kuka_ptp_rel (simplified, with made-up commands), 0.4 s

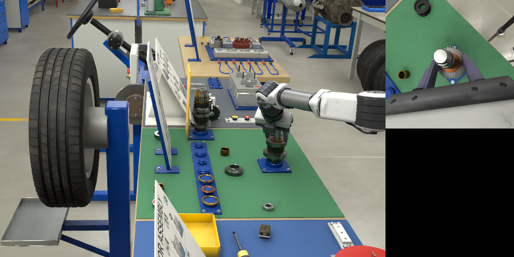R joints -48 99 98 115 53 62 67, 618 -174 115, -30 -49 -82, -86 51 0, 52. Torso joints 685. Base. Camera 1024 1284 748, -8 -92 -38, -100 7 4

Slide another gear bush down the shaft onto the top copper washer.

PTP_REL {A1 -0.60, A2 -0.60, A3 -2.31, A4 -9.32, A5 -2.87, A6 8.15, A7 6.95}
